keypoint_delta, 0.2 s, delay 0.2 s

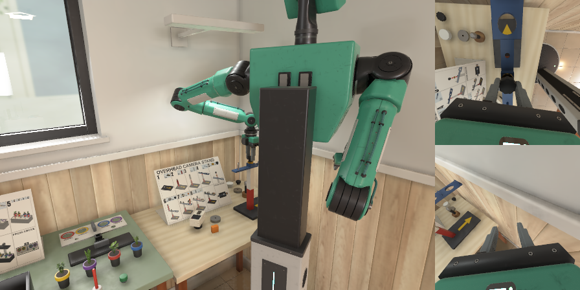R 564 433 1137, 12 64 76, 99 0 -15, 43. L 167 441 1341, 0 100 -1, 46 0 -89, 34. Base. Camera 766, -1 26 96, 100 3 0

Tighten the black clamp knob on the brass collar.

R500500500 L499501501509499488496501509 B500500500
